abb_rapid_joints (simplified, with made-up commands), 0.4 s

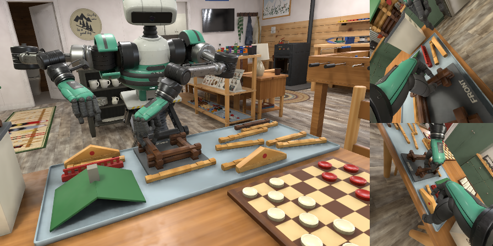R joints 89 105 -74 129 102 -52 -12, 424 -325 120, 0 0 -100, 82 57 0, 41, tips 15 8 124, 15 85 125, 6 44 74, -10 40 66, -21 39 59. L joints 93 5 -81 68 92 -57 -33, 548 -172 61, 8 -3 -100, -1 100 -3, 8, tips 15 -31 124, 15 -62 126, 7 -45 63, -10 -43 56, -22 -41 51. Torso joints 152. Base. Camera 1216 -326 340, -88 36 -32, 40 91 -6
T_ROB_R: MoveAbsJ [89.0,104.8,-73.6,129.4,101.5,-52.4,-12.2], v10, fine, tool0;
T_ROB_R: g_MoveTo 41.4;
T_ROB_R: Set_thumb [14.9,8.0,124.3];
T_ROB_R: Set_index [14.8,85.0,125.3];
T_ROB_R: Set_middle [6.4,43.9,73.8];
T_ROB_R: Set_ring [-10.2,40.0,65.8];
T_ROB_R: Set_little [-21.1,39.4,59.2];
T_ROB_L: MoveAbsJ [92.5,4.6,-81.1,68.0,92.3,-57.0,-33.1], v10, fine, tool0;
T_ROB_L: g_MoveTo 7.5;
T_ROB_L: Set_thumb [14.8,-31.0,124.0];
T_ROB_L: Set_index [15.4,-62.5,125.6];
T_ROB_L: Set_middle [6.9,-44.6,62.9];
T_ROB_L: Set_ring [-10.1,-43.2,55.7];
T_ROB_L: Set_little [-21.8,-41.4,50.8];
Set_torso [152.2];
Set_base [0.0,0.0,0.0];

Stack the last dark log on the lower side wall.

T_ROB_R: g_MoveTo 41.1;
T_ROB_R: Set_thumb [14.8,8.2,124.3];
T_ROB_R: Set_index [14.8,84.9,125.3];
T_ROB_R: Set_middle [6.4,43.9,73.9];
T_ROB_R: Set_ring [-10.2,39.9,64.9];
T_ROB_R: Set_little [-21.5,39.4,58.6];
T_ROB_L: g_MoveTo 12.1;
T_ROB_L: Set_thumb [14.7,-27.5,124.0];
T_ROB_L: Set_index [14.9,-65.7,125.6];
T_ROB_L: Set_middle [6.9,-43.0,68.1];
T_ROB_L: Set_ring [-10.1,-40.9,60.0];
T_ROB_L: Set_little [-21.4,-39.2,54.5];
Set_base [0.1,-0.1,0.0];
